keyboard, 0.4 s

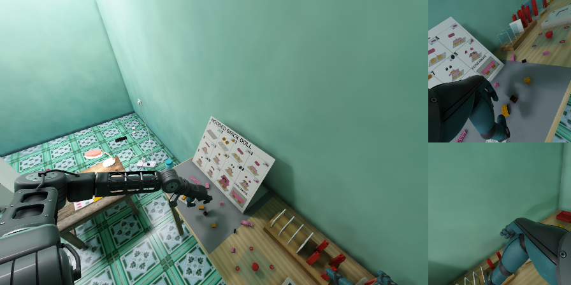R 321 482 94, 2 65 76, 100 5 -7, 96, tips 15 -12 123, 21 106 124, 4 106 125, -13 107 122. L -68 746 413, -2 100 0, -97 -2 -24, 21, tips 17 -22 106, 17 -72 108, 6 -44 74, -10 -40 66. Base. Head 51 41. Camera 1540, 0 66 75, 100 0 0

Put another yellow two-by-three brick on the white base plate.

L> d3 f13 s2 e1
